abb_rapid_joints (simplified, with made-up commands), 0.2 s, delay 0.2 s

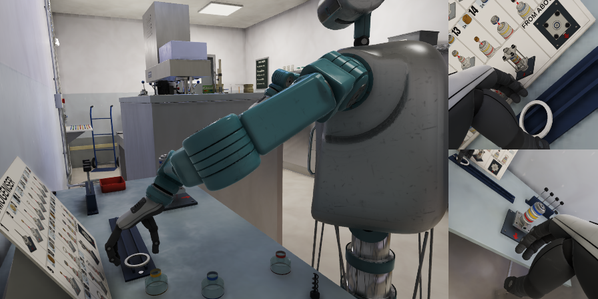R joints 96 55 -83 127 77 -63 31, 421 -129 258, 0 0 -100, 70 71 0, 38, tips 14 20 124, 24 73 125, 7 73 125. L joints 40 68 -59 106 29 -82 104, 436 456 35, 0 0 -100, -49 -87 0, 72, tips 15 -3 125, 24 -90 125, 6 -91 126. Torso joints 366. Base. Camera -110 865 393, 56 -81 -18, -82 -57 -3
T_ROB_R: MoveAbsJ [95.9,54.6,-83.3,127.1,76.7,-62.9,31.2], v10, fine, tool0;
T_ROB_R: g_MoveTo 38.0;
T_ROB_R: Set_thumb [14.4,20.1,124.2];
T_ROB_R: Set_index [23.8,73.2,125.3];
T_ROB_R: Set_middle [6.8,73.0,125.0];
T_ROB_L: MoveAbsJ [40.2,67.7,-59.3,106.4,28.9,-82.5,104.4], v10, fine, tool0;
T_ROB_L: g_MoveTo 72.4;
T_ROB_L: Set_thumb [15.3,-2.8,124.5];
T_ROB_L: Set_index [24.0,-89.9,125.4];
T_ROB_L: Set_middle [6.2,-90.6,125.6];
Set_torso [365.6];
Set_base [0.0,0.0,0.0];

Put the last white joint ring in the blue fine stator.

T_ROB_R: Set_thumb [14.6,20.0,124.2];
T_ROB_R: Set_index [23.7,73.2,125.3];
T_ROB_L: MoveAbsJ [39.4,66.1,-60.0,104.6,27.1,-81.8,104.9], v40, fine, tool0;
T_ROB_L: g_MoveTo 47.4;
T_ROB_L: Set_thumb [15.4,-16.1,124.5];
T_ROB_L: Set_index [24.0,-75.6,125.4];
T_ROB_L: Set_middle [6.2,-76.2,125.6];
Set_base [0.2,-0.2,0.0];
